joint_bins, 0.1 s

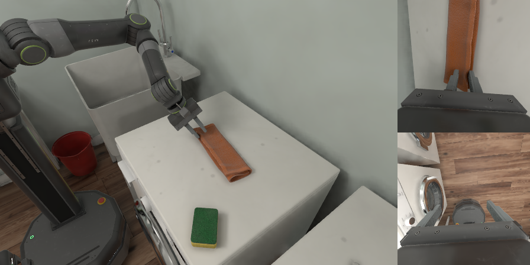R joints 56 -18 62 -5 -116 24, 599 27 99, 0 0 -100, 0 -100 0, 110. L joints -26 80 109 41 -60 16, 362 623 39, 31 41 -86, -12 -88 -46, 24. Torso joints 733. Camera 917 279 627, -63 39 -67, 56 83 -5

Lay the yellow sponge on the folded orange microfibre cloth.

128 128 128 128 128 128 255 122 141 135 131 131 141 55 128
